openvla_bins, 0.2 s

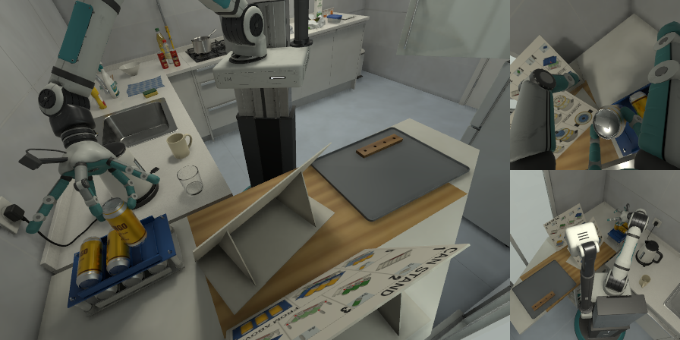R -311 83 485, 42 91 -7, -20 17 96, 90, tips 0 -53 146, 113 -36 129, 31 42 147, -31 43 147, -113 -37 129. Camera 637, -13 -73 -67

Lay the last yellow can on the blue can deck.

131 142 140 128 128 128 122 128 128 128 128 128 128 128 128 128 128 129 129 128 128 128
